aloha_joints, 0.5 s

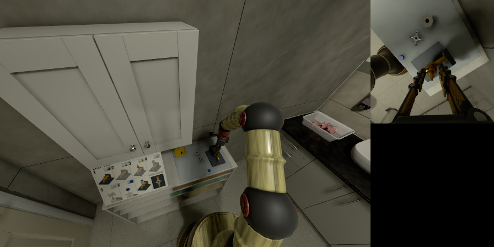R joints 8 24 27 92 1 37 99, 603 -76 124, 0 1 -100, 95 -30 -1, 38. Torso joints 268. Camera 62 189 963, 71 -1 -70, -2 -100 0
[0.139, 0.420, 0.474, 1.604, 0.019, 0.642, 1.725, 0.28, 0.268]

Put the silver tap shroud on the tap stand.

[0.137, 0.337, 0.440, 1.630, 0.039, 0.716, 1.738, 0.42, 0.268]
